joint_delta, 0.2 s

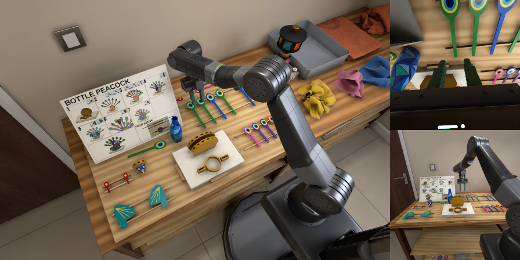R joints -20 56 47 7 96 20, 633 173 132, -35 0 -94, 0 -100 0, 32. Torso joints 377. Base. Camera 62 513 944, 46 -27 -85, -48 -88 2

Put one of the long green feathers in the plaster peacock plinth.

R496504544501451498489 B500500500
